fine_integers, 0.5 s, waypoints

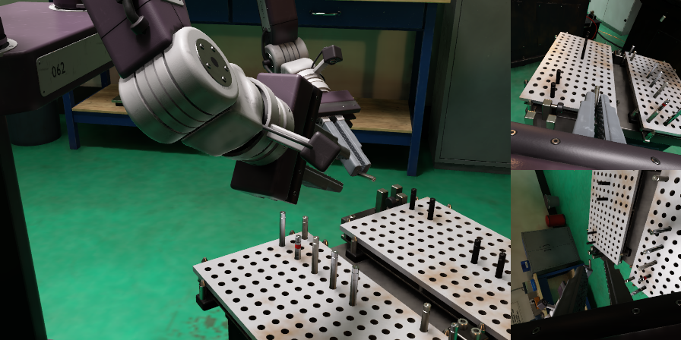R 546 -243 200, 39 75 -54, -13 -53 -84, 26. L 571 -6 104, 54 -72 -44, -78 -62 6, 7. Camera 578 -823 455, -18 89 -41, 98 20 0
54615,-24261,19965,-21266,3805,-3613,2573,57116,-572,10359,20984,-9622,12645,662

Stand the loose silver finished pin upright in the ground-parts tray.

55726,-20683,17559,-21353,3801,-3698,2573,55009,-10119,14041,18318,-8881,13407,2
